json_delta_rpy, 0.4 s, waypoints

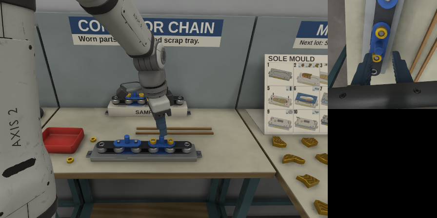R 430 -182 100, 4 -15 -99, 96 28 0, 30. Camera -73 -183 457, 87 -1 -50, 0 -100 2

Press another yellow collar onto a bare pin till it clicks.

{"arm": {"position": {"x": 32.8, "y": 134.2, "z": 1.8}, "rotation": {"roll": 4.8, "pitch": 1.4, "yaw": 0.1}, "grip": 0.37}}
